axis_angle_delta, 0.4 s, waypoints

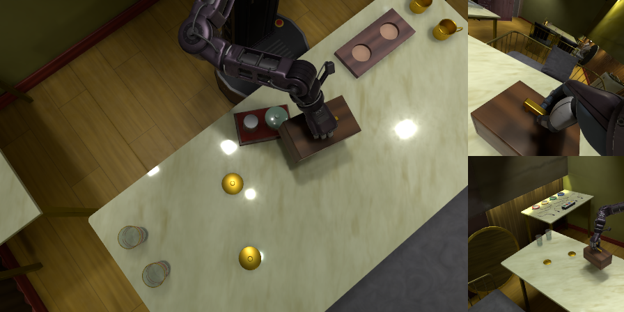R 536 -284 227, 4 25 -97, 99 -12 1, 9, tips 12 29 104, 17 51 105, 4 51 105, -11 49 102, -23 48 91. Base. Camera 580 -621 1043, -15 11 -98, 62 78 -1

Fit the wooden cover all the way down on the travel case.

position: -8.9 -4.8 1.5; rotation: 0.02 0.01 -1.00 11.5; gripper: 0.0; thumb: 0.0 1.5 -0.6; index: 0.0 -0.9 -0.3; middle: 0.0 -0.3 -0.2; ring: 0.1 -0.3 -0.1; little: 0.0 0.0 0.0
base: 0.0 0.0 0.0
